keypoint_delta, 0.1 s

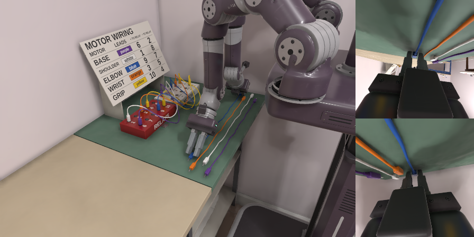R 283 546 1104, 35 70 62, -86 -2 50, 18. L 28 546 664, -36 71 -61, 87 1 -50, 18. Base. Camera 565, -2 53 85, 100 4 0

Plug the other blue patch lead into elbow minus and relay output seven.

R500501500485501508516502490 L500501500486501510516501492 B500500500
